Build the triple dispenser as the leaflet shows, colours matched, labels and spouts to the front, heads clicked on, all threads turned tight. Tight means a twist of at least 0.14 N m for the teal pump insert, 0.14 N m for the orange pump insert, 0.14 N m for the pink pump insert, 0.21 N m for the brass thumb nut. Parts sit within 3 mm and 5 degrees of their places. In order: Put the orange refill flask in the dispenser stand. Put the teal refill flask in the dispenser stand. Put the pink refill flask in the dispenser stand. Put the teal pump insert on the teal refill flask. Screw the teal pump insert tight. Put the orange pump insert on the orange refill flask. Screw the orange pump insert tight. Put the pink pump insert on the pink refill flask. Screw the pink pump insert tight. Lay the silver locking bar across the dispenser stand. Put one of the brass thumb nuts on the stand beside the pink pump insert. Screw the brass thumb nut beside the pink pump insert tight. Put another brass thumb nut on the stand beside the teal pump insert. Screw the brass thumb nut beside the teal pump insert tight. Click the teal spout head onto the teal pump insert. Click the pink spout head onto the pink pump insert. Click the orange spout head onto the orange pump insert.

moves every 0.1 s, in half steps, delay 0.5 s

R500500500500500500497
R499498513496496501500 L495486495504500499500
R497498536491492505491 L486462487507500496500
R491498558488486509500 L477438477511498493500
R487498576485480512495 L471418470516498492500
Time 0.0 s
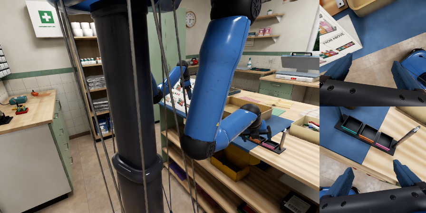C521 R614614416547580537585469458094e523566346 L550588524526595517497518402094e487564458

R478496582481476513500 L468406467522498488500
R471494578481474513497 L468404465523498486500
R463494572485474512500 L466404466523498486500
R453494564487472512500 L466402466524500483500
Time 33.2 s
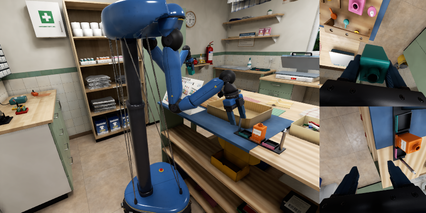C521 R596595429529595485585482550069e520584468 L580559680532589533436495576055e520562617

L515524446479476483500
L522522442481474484500
L528522441481472484500
L530522442481472484500
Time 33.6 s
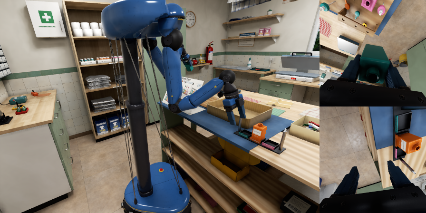C521 R596595429529595485585482550069e520584468 L574555674547583529429517568055e513567614

L534522441484472486500
L538522440484470488500
L540522440484470488500
L539522438484470486500
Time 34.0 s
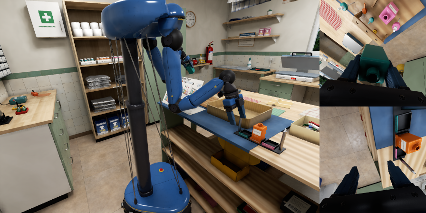C521 R596595429529595485585482550069e520584468 L578560662553581526421536549055e511572605

L539522438484470488500
L540522440484470488500
L536526441483472490500
L535528443480472493500
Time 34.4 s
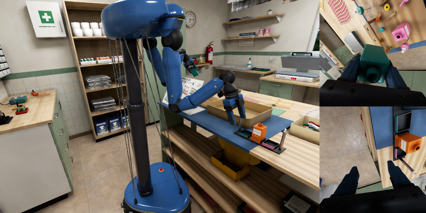C521 R596595429529595485585482550069e520584468 L585566649555579528417550524055e510576595

L531530446476472496500
L524532450475474500500
L517534456474476505500
L511534462473478509500
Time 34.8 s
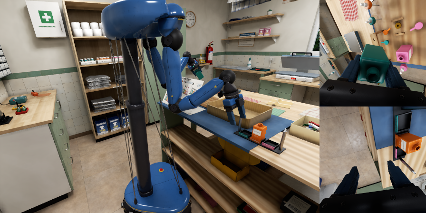C521 R596595429529595485585482550069e520584468 L594571635555577532419559498055e509578587

L501534471473482515500
L493532481472488520500
L491524490477492516500
L490518494483494515500
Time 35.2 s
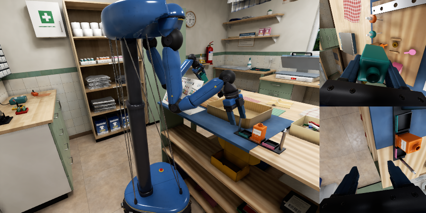C521 R596595429529595485585482550069e520584468 L600578624550582529423557471055e512578584

L493510498490498509500
hold
hold
hold
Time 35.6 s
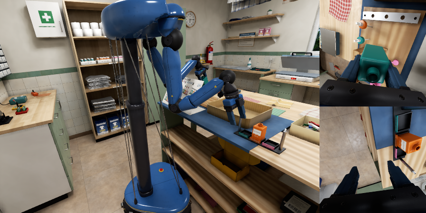C521 R596595429529595485585482550069e520584468 L601585618536592517422540452055e517576585

hold
L499500498
L501498498
hold
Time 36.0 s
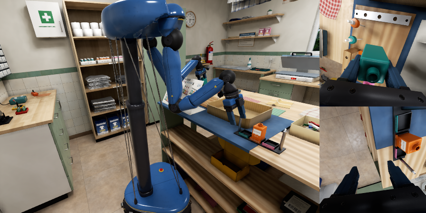C521 R596595429529595485585482550069e520584468 L600587618531594511421533448055e518575586

hold
hold
B499498496
B497492485
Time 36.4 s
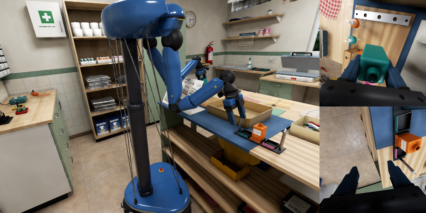C521 R596595429529595485585482550069e520584468 L600587617532594512421533448055e518575586

B494484469
B491476454
B489471443
B488468437
B487469437
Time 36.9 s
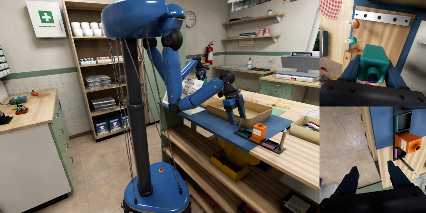C521 R595595428528595485585482549069e519584465 L601587616532594511420533449055e520575584

B488472443
L496500507 B491477453
B494485467
B497493484
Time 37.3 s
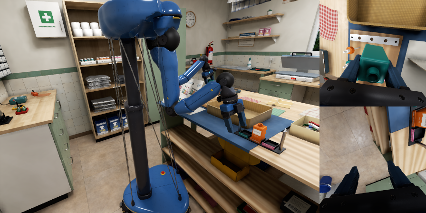C521 R580595399526595481592482536069e509584447 L614587584533594506414533462055e530575564

B501496489
B506493478
L502502501 B510488462
B513482449
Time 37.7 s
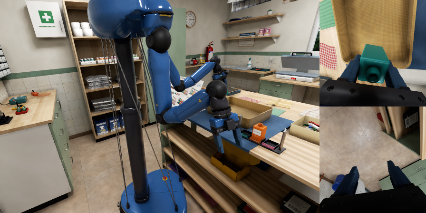C521 R559595371523595477596482521069e498584432 L622587548534594501409533476055e536575544

B514479440
B514478437
B514479440
B512483450
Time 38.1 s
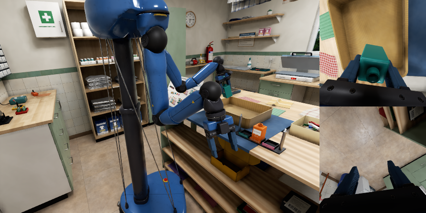C521 R552594366521595475597482515069e496584427 L627587539534594498407533482055e541575537

B508488462
B504494479
hold
hold
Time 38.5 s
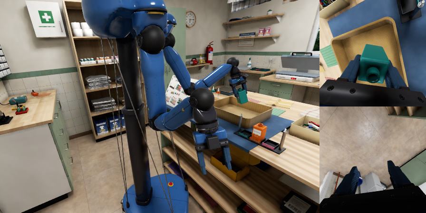C521 R535596342516595473598482497069e490584415 L639587498533594493405533499055e555575514

hold
hold
hold
hold
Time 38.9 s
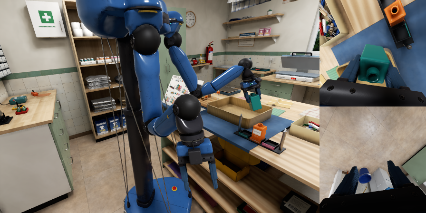C521 R523595333514595471598482488069e487584411 L642587478532594490406533508055e559575505

hold
hold
hold
L494500493496492501500
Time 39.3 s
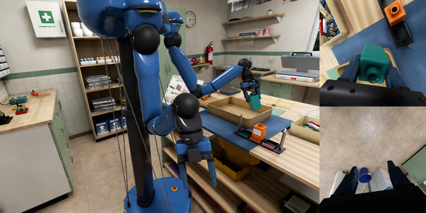C521 R523595334514595471598482488069e487584411 L642587480532594490406533508055e559575505

L485504483495484503500
L478506473491476506500
L474506465490470509500
L472506464488468509500
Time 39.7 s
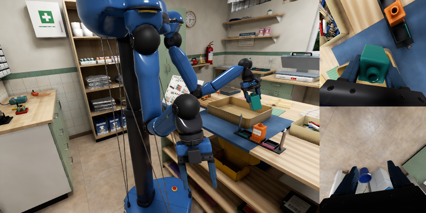C521 R523595333514595471598482488069e487584411 L642587479532594490406533508055e559575505

L472508466488468509500
L472508466490468509500
L472508466490468511500
L472512466491466513500
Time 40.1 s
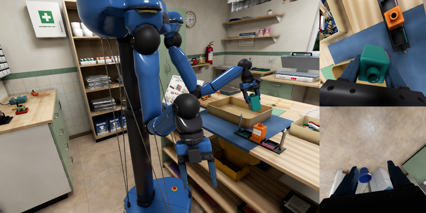C521 R523595333514595471598482488069e487584411 L639588475530595489405529493055e557575503

L473518468493468514500
L479534477500478515500
L488550487504486515500
L494556493507494517500
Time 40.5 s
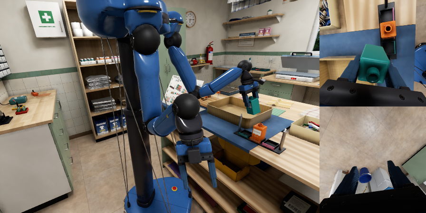C521 R523595333514595471598482488069e487584411 L632590467526596489408521467055e555576501

L498554499507498517500
L498554501506500515500
L499552502508500514500
L498542501507500511500
